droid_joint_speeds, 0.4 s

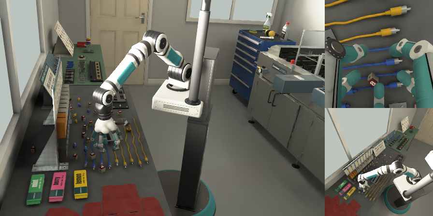R joints -69 46 78 5 59 13, 268 597 84, -8 -1 -100, 60 80 -6, 62, tips 0 -39 146, 37 -12 147, 23 32 146, -23 32 147, -37 -12 147. Torso joints 693. Base. Camera -221 1751 883, 19 -89 -42, -97 -24 8

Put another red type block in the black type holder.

[-0.20, 0.57, -0.86, -0.02, 0.18, 0.53, 0.60, 0.000, 0.000, 0.000, 0.000, 0.000, 0.000, 0.000, 0.000, 0.000, 0.000, 0.000, 0.000, 0.000, 0.000, 0.000, 0.000, 0.000, 0.000, 0.000]
